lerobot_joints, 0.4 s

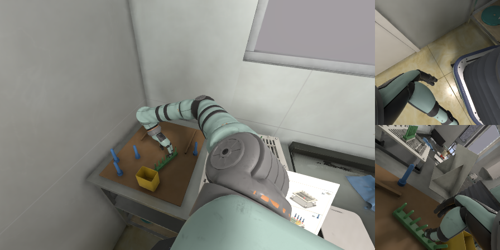R joints 49 63 -67 68 142 -125 -114, 375 -430 905, 0 0 -100, -99 16 0, 38, tips 13 14 105, 17 65 106, 3 65 105. L joints -11 12 -7 46 43 -45 21, 87 275 537, -56 -40 -72, -67 -29 68, 81, tips 13 10 103, 18 -89 104, 3 -90 105. Torso joints 356. Base. Head -59 40. Camera 52 -73 1496, 37 -65 -66, -86 -52 3
{"right_j1.pos": 49.4, "right_j2.pos": 63.1, "right_j3.pos": -67.4, "right_j4.pos": 68.1, "right_j5.pos": 142.4, "right_j6.pos": -124.9, "right_j7.pos": -114.4, "right_grip.pos": 47, "right_thumb_x.pos": 12.6, "right_thumb_y.pos": 14.3, "right_thumb_z.pos": 104.8, "right_index_x.pos": 17.5, "right_index_y.pos": 65.0, "right_index_z.pos": 105.9, "right_middle_x.pos": 3.4, "right_middle_y.pos": 64.8, "right_middle_z.pos": 105.3, "left_j1.pos": -10.7, "left_j2.pos": 11.7, "left_j3.pos": -7.1, "left_j4.pos": 46.4, "left_j5.pos": 42.5, "left_j6.pos": -44.9, "left_j7.pos": 21.1, "left_grip.pos": 100, "left_thumb_x.pos": 12.8, "left_thumb_y.pos": 10.4, "left_thumb_z.pos": 103.3, "left_index_x.pos": 17.8, "left_index_y.pos": -89.0, "left_index_z.pos": 104.3, "left_middle_x.pos": 3.4, "left_middle_y.pos": -89.5, "left_middle_z.pos": 105.2, "t1.pos": 356.5, "forward.pos": 0.0, "left.pos": 0.0, "turn_left.pos": 0.0, "pan.pos": -58.8, "tilt.pos": 40.3}

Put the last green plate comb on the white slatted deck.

{"right_j1.pos": 49.1, "right_j2.pos": 61.8, "right_j3.pos": -67.1, "right_j4.pos": 66.4, "right_j5.pos": 141.0, "right_j6.pos": -124.4, "right_j7.pos": -115.5, "right_grip.pos": 47, "right_thumb_x.pos": 12.7, "right_thumb_y.pos": 14.3, "right_thumb_z.pos": 104.2, "right_index_x.pos": 17.5, "right_index_y.pos": 65.0, "right_index_z.pos": 105.9, "right_middle_x.pos": 3.4, "right_middle_y.pos": 65.6, "right_middle_z.pos": 105.1, "left_j1.pos": -10.7, "left_j2.pos": 11.7, "left_j3.pos": -7.1, "left_j4.pos": 46.3, "left_j5.pos": 42.5, "left_j6.pos": -44.9, "left_j7.pos": 21.0, "left_grip.pos": 100, "left_thumb_x.pos": 12.7, "left_thumb_y.pos": 10.4, "left_thumb_z.pos": 103.3, "left_index_x.pos": 17.8, "left_index_y.pos": -89.0, "left_index_z.pos": 104.3, "left_middle_x.pos": 3.4, "left_middle_y.pos": -89.5, "left_middle_z.pos": 105.2, "t1.pos": 356.4, "forward.pos": 0.0, "left.pos": 0.0, "turn_left.pos": 0.0, "pan.pos": -58.7, "tilt.pos": 40.2}
